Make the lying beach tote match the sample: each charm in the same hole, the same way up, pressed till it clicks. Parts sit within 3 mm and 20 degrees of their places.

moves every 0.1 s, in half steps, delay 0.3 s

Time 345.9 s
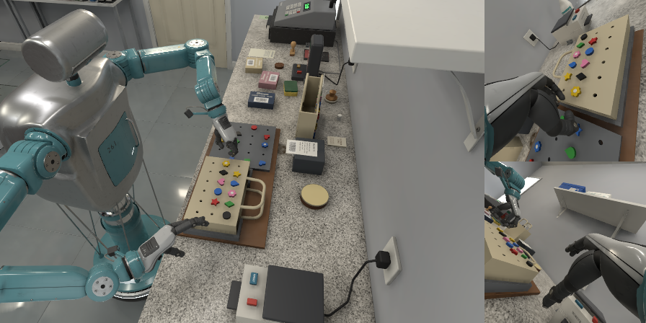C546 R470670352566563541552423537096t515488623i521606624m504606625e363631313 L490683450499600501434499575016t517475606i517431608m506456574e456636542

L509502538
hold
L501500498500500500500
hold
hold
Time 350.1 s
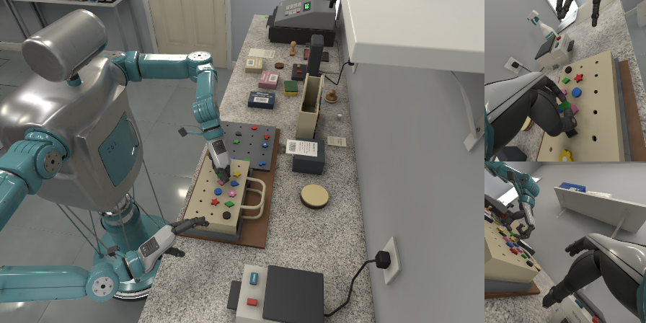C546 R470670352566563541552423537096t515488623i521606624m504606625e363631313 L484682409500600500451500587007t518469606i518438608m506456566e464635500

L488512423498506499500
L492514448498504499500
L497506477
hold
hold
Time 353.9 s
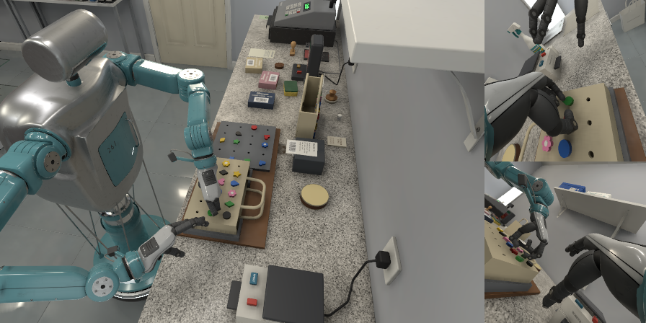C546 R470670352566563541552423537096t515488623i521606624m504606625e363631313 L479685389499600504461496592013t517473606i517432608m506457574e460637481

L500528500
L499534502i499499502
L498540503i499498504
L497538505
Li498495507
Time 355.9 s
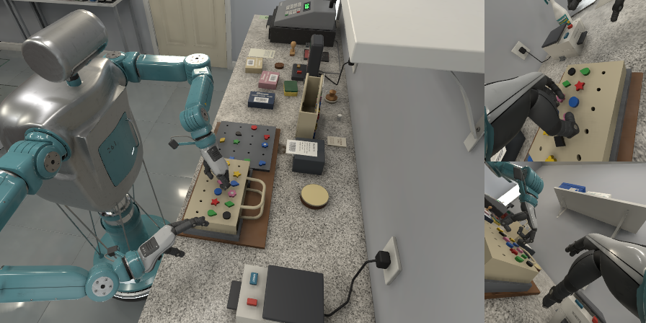C546 R470670352566563541552423537096t515488623i521606624m504606625e363631313 L483682411497600502425496566021t517478606i517428608m506457574e464632500

L512504561502464501500
L515504560502464501500
L515504560502466501500
L514504562500466500500
L514504562500464500500e496494533
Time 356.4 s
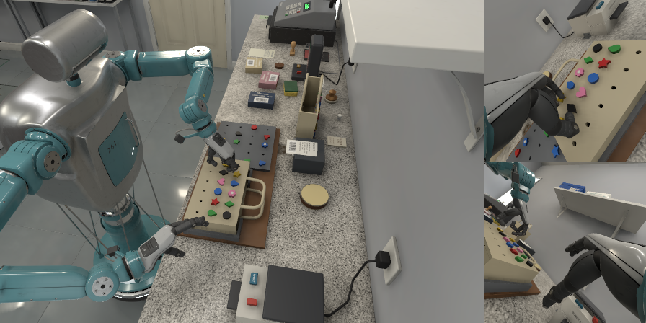C546 R470670352566563541552423537096t515488623i521606624m504606625e363631313 L487683428496600501408496538021t517478606i517428608m506457574e464631511

L512504561502464501500
L513502559502464501500
L514502562500464500500
L514504562500466500500
L512504554502470501500
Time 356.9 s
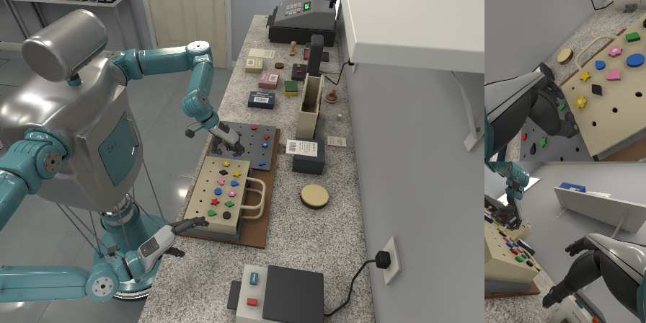C546 R470670352566563541552423537096t515488623i521606624m504606625e363631313 L490684444496600500400496506021t517478606i517428608m506457574e463631520

L506502532503480499500
hold
hold
hold
L500526500499502502500
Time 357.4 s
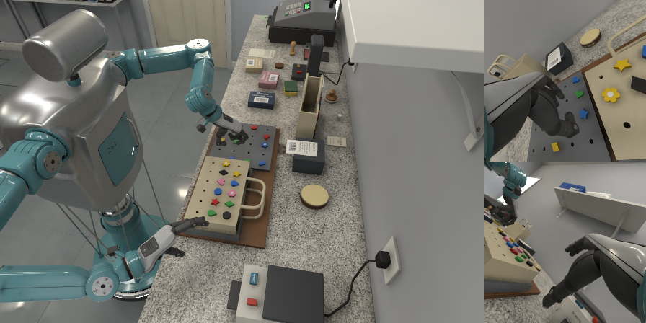C546 R470670352566563541552423537096t515488623i521606624m504606625e363631313 L493684455496600500401496484021t517478606i517428608m506457574e462632525

L498552499e501522498
L498570499e501530494
L499572497e501534494
L498562499
L499544502
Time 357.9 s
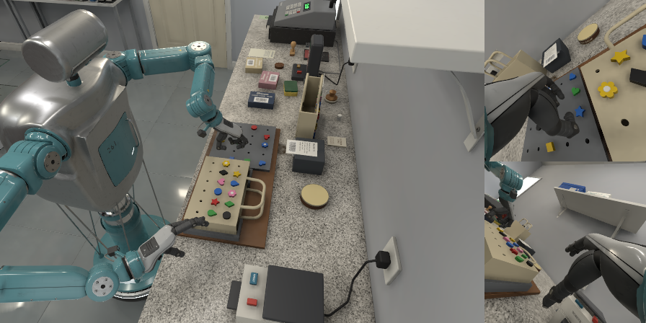C546 R470670352565563541552423537096t515488623i521606624m504606625e363631313 L492693455496600499401496485021t517478606i517428608m506457574e462636524

L500522500
L500508500
hold
hold
Li501503499
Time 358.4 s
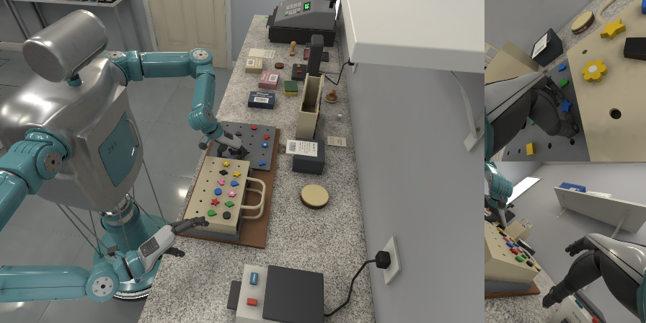C546 R470670352566563541552423537096t515488623i521606624m504606625e363631313 L492703455496600499401496485021t517478606i517428608m506457574e462641524

Lt500498500i501505500
hold
Lt500496500i500505500
Li500505500
Lt501497500i501505500
Lt501497500i501505500
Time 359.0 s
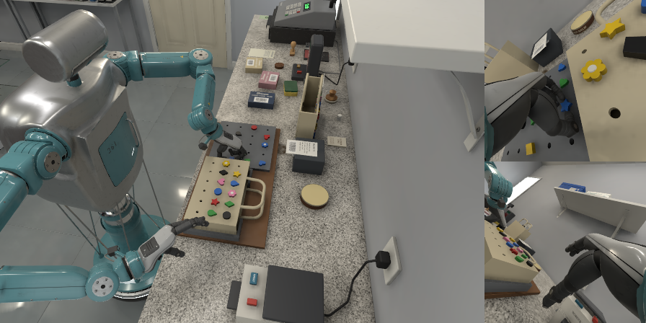C546 R470670352566563541552423537096t515488623i521606624m504606625e363631313 L492703455496600499401496485016t517476606i517433608m506457574e462641524

Lt500500499i500501499
Lt500498499i500502498m500500497
hold
L500496500t500497499i500504499m500500497
L500476500m500500497
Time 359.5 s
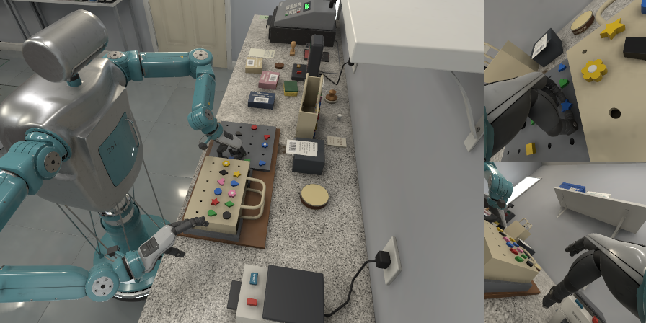C546 R470670352566563541552423537096t515488623i521606624m504606625e363631313 L492703455496600499401496485013t517474606i518436608m506457574e462641524

L500454500500502500500i501505499m500500497
L500442500500512500500i501505498m500500497
L500442500500522500500
L499446497500532500500m500500497e493464524
L499450497500536500500
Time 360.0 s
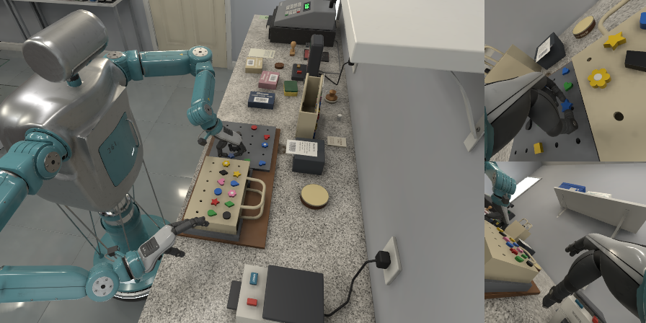C546 R470670352566563541552423537096t515488623i521606624m504606625e363631313 L492695455496600499401496489012t517473606i518436608m506457569e462637525

L494458491500538500500
L488468486500538500500
L481480477500538500500
L475490471500538500500
L470496465499538502500
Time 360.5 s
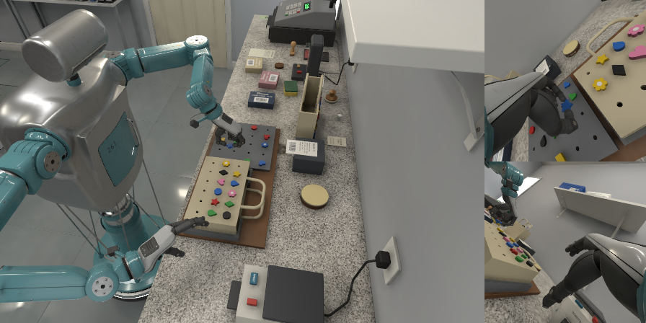C546 R470670352566563541552423537096t515488623i521606624m504606625e363631313 L491683453496600501402496521012t517473607i518436608m506457566e460630531

L467502461499538502500
L467504459500536500500e505498489
L466508460500536500500e505498484
L467510461500536500500
L471514466500534500500
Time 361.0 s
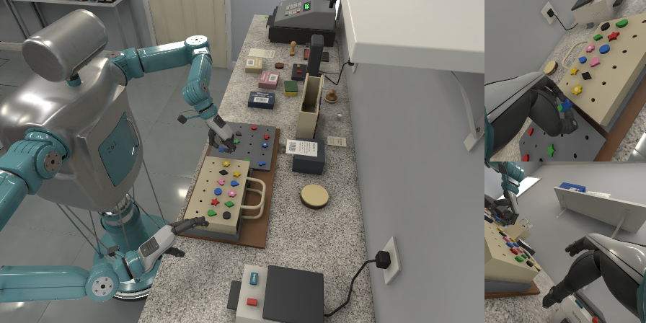C546 R470670352565563541552423537096t515488623i521606624m504606625e363631313 L483682444496600502416496553012t517473607i518436608m506457566e461630530

L483510478498522499500
hold
L498500499499500502500
L499500502
hold
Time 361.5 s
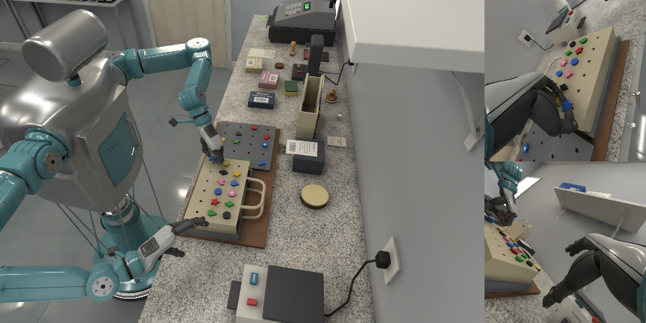C546 R470670352566563541552423537096t515488623i521606624m504606625e363631313 L477684437498600503430496572012t517473607i518436608m506457566e462632527

hold
hold
L502500501
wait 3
L500502500504500500500
L503504499512500503500
L503508499512500503500
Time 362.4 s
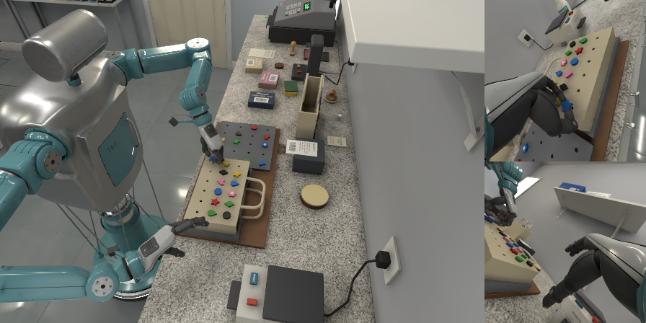C546 R470670352566563541552423537096t515488623i521606624m504606625e363631313 L477684437497600503430496571012t517473607i518436608m506457566e462632527

L501510498
L500510500503500499500
L502510501
L500510500
L500510500
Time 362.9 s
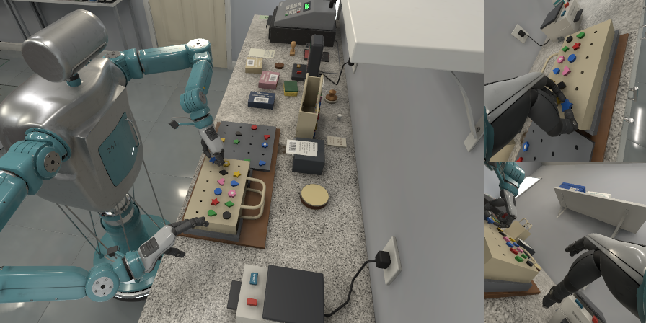C546 R470670352566563541552423537096t515488623i521606624m504606625e363631313 L478686437496599510430490571012t517473607i518436608m506457566e462631524

L500508500
Lt499499499m500499500
Lt498498499
hold
hold
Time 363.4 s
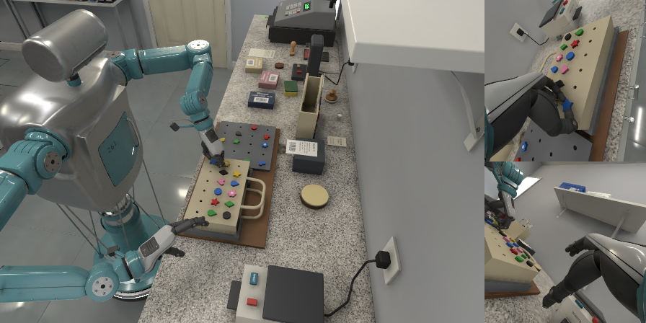C546 R470670352566563541552423537096t515488623i521606624m504606625e363631313 L478688437496599510430490571011t518473606i518436608m506456566e463632523

L500500500
hold
hold
hold
Lt500499500i501503499
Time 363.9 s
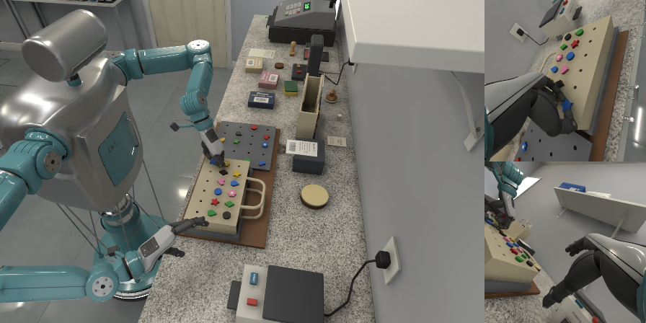C546 R470670352566563541552423537096t515488623i521606624m504606625e363631313 L478688437496599510430490571012t517473607i518436608m506456566e463632523

L500502500t500499500i500501500
Lt500501500i500499500
L500504500t500502500i500498500
Lt500503500i500497500
Lt499504500i499497500
Lt499504500i499497500
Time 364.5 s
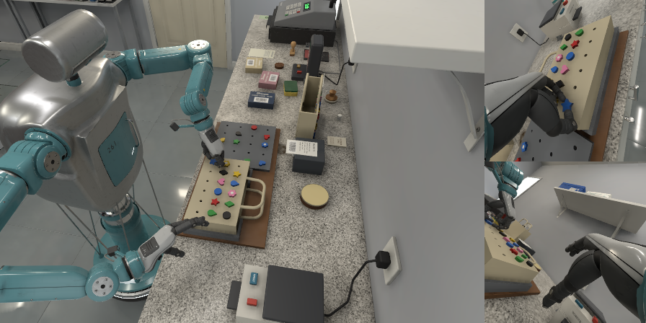C546 R470670352566563541552423537096t515488623i521606624m504606625e363631313 L478688437496599510430490571012t516473607i518435608m506456566e463632523

Lt500501500i499497500m500501504
L500494500m500500506
L500480500m500500506
L498474503496500500500i500500499m500500505
L489482514489500498500
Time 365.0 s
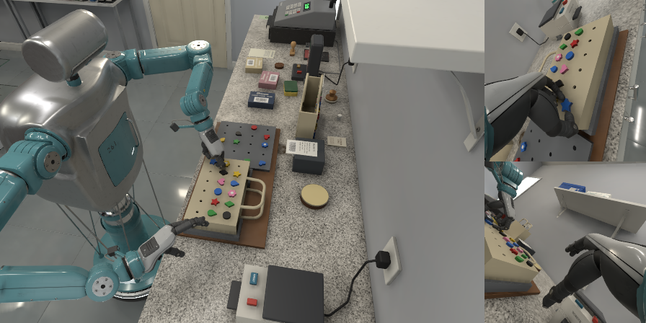C546 R470670352566563541552423537096t515488623i521606624m504606625e363631313 L478688437496599510430490571019t516477607i517431608m506456568e463632523

L483496525488500497500
L479502527491500499500
L482506522
L491514511
L496524502
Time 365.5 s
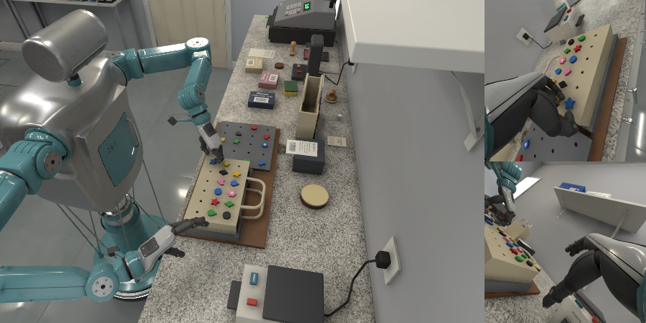C546 R470670352566563541552423537096t515488623i521606624m504606625e363631313 L475685441497600503430496571018t516477607i517430607m506456574e460633531

L500528500
L500530500
L497536501
L496540502i499497504
Li499495506
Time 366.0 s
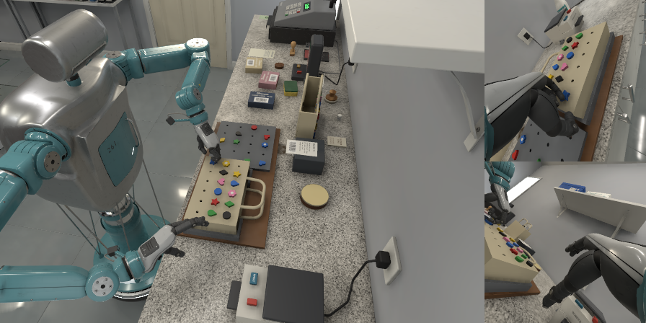C546 R470670352566563541552423537096t515488623i521606624m504606625e363631313 L474688442498600501430498571017t516477607i518432605m506456574e460635533

Li498494508
Li498493509
Li498492510
L493518503i497489511
L493476503i497488511e502470492
L503450514i497488509
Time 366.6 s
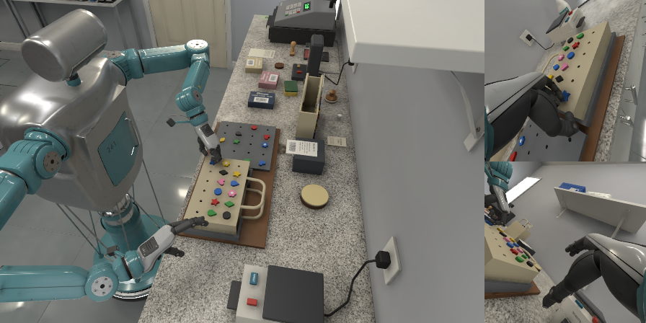C546 R470670352566563541551423537096t515488623i521606624m504606625e363631313 L474689442500600499430500571016t516477607i518434603m506456574e460636533

L527460537504502500500i499493503
L546486563502504501500i501504496
L557504579500506500500i502507494
L561506584498506499500
L560506586498504499500
